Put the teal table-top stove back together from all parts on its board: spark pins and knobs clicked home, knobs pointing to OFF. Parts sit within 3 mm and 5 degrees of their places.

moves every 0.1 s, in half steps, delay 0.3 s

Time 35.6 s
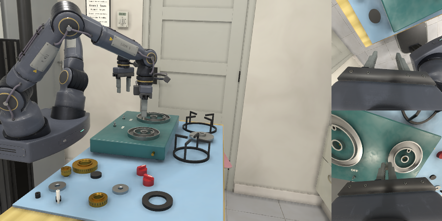C514 R481569509499600500517500401008e423484468 L446562598500600500436500423053e377471616

R549512590
R539518573
R526520543
R512518521
R503510505
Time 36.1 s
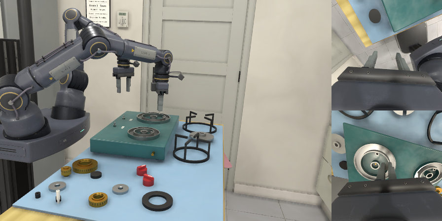C514 R498570541499600500517500401008e436501494 L446562598500600500436500423053e377471616

hold
hold
hold
hold
hold
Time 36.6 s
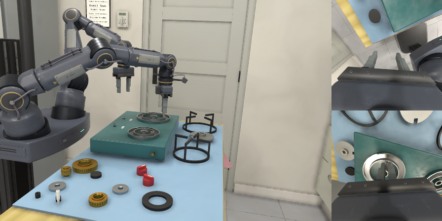C514 R502574548500600500517500401008e439508501 L446562598500600500436500423053e377471616

R498496497
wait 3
R496500498
R496504498
R496508498
R498510497
R498510497
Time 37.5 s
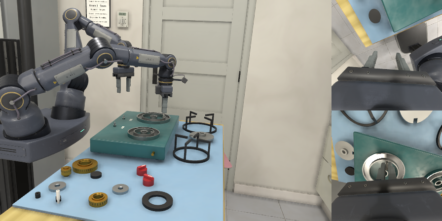C514 R501574548500600500517500401008e439508501 L446562598500600500436500423053e377471616

R497510500
R497512500
R496514498
R496514498
R496518498
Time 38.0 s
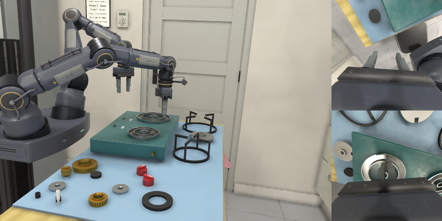C514 R502577548500600500517500401008e439508501 L446562598500600500436500423053e377471616

R496522498
R496520498
R496522498
hold
hold
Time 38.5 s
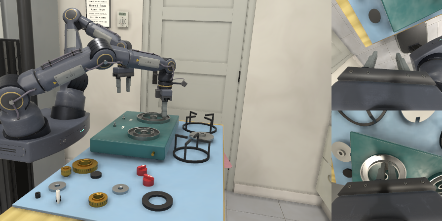C514 R502578548501600500517500401008e439509500 L446562598500600500436500423053e377471616

R496510498
R496500498
R496498498
R496494498
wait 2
R496498498
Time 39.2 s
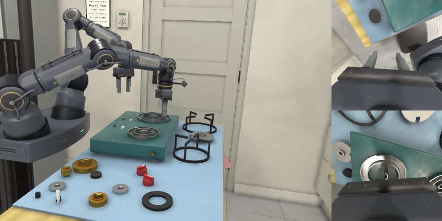C514 R502578548500600500517500401008e439509501 L447562598500600500436500423053e377471616

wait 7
R497498500500500500510
hold
hold
hold
hold
R498498497
R498494497500500500507
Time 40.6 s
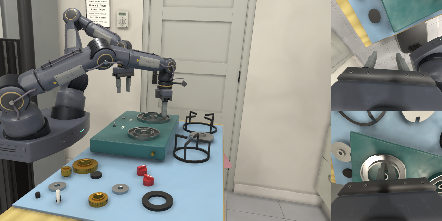C514 R502578548500600500517500401015e439509501 L446562598500600500436500423053e377471616

R498480497
R495466496
R489458481
R480460461
R468474430
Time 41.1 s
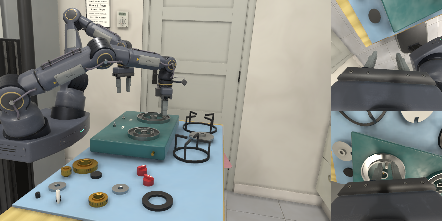C514 R501576547500600500517500401025e439508501 L446562598500600500436500423053e377471616

R457488408
R450496391
R448502388
R448504388
R446506386
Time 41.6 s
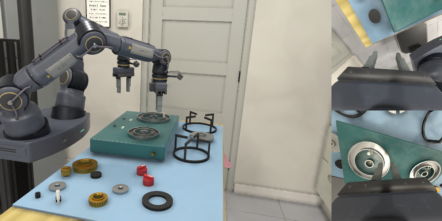C514 R494569530501600500517500401025e433495487 L446562598500600500436500423053e377471616

R449508389
R449508389e449476428
R448508388
R446508386
R448510388
